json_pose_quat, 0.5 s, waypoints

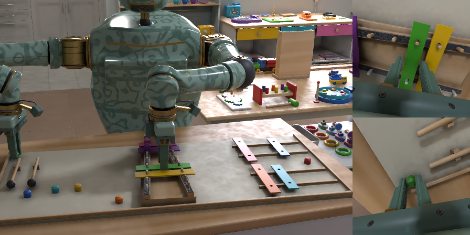R 448 -374 887, 1 1 -100, 100 -10 1, 17. L 600 42 920, 0 0 -100, 100 8 0, 33. Base. Camera 1719 7 1456, -94 6 -35, 6 100 0
{"right": {"position": [0.448, -0.374, 0.887], "rotation": [0.000, -0.740, -0.672, -0.006], "gripper": 0.017}, "left": {"position": [0.600, 0.042, 0.920], "rotation": [0.002, -0.679, -0.734, 0.000], "gripper": 0.033}, "base": [0.000, 0.000, 0.000]}

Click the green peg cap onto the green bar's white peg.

{"right": {"position": [0.449, -0.372, 0.901], "gripper": 0.000}, "left": {"position": [0.600, 0.044, 0.932], "rotation": [0.003, -0.683, -0.731, 0.000]}}
